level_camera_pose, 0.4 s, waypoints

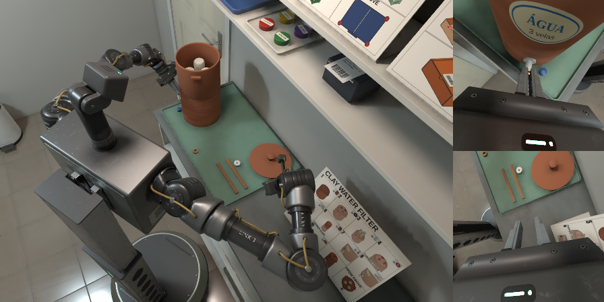R 177 1059 607, -17 87 47, 94 0 34, 26. L -240 1226 1266, 55 77 -33, -52 0 -85, 4. Base. Camera 1317, 1 81 58, 100 -1 0
R544765402483587547594500534026 L440807567555577467448500415004 B500500500

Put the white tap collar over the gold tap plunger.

L440806567555577467448500415018
